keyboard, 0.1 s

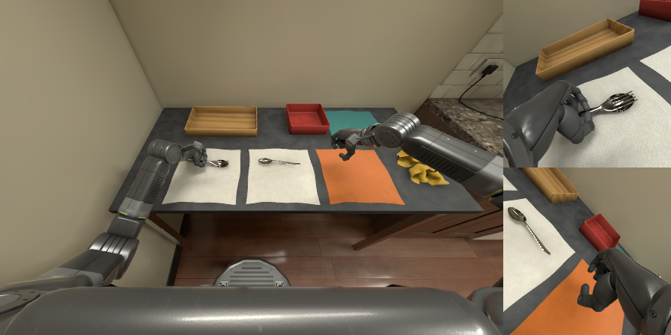R 328 480 433, 0 100 0, -26 0 97, 15, tips 17 26 106, 17 68 108, 7 44 74, -10 40 66, -22 39 59. L -203 574 465, 31 95 0, 2 -1 -100, 0, tips 18 -35 106, 20 -52 108, 7 -45 63, -10 -43 56, -22 -42 51. Base. Head 0 53. Camera 592, 0 80 60, 100 0 0

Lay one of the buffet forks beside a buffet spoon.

R> x1
